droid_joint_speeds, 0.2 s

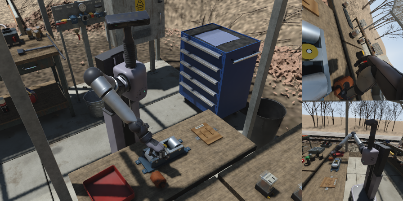R joints 158 38 -6 114 56 4 -110, 520 -272 963, 18 -9 -98, 94 30 14, 33, tips 12 8 92, 13 71 92, 5 37 62, -8 34 55. Torso joints 745. Base. Camera 1052 -826 1870, -58 56 -59, 72 69 -4

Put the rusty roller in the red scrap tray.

[-0.55, -0.23, -0.24, -1.05, -0.84, -1.62, -0.51, 0.59, 0.000, 0.000, 0.000, 0.000, 0.000, 0.000, 0.000, 0.000, 0.000, 0.000, 0.000, 0.000, 0.000, 0.000, 0.000, 0.00]
